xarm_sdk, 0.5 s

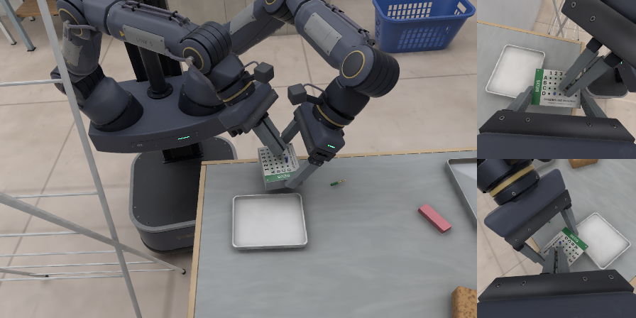R 545 273 921, 41 45 -79, 74 -67 0, 4. L 564 286 895, -2 -57 -82, -100 3 0, 89. Camera 1007 160 1417, -67 5 -74, 17 98 -8
right.set_servo_cartesian([544.8, 272.7, 920.7, 179.8, -37.7, 48.0])
right.set_gripper_position(29)
left.set_servo_cartesian([563.9, 286.2, 895.0, 180.0, -34.7, -92.0])
left.set_gripper_position(691)

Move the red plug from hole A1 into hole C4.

right.set_servo_cartesian([544.4, 273.3, 917.4, 179.8, -37.2, 48.0])
right.set_gripper_position(3)
left.set_servo_cartesian([563.7, 286.5, 897.6, 179.8, -35.0, -91.9])
left.set_gripper_position(618)
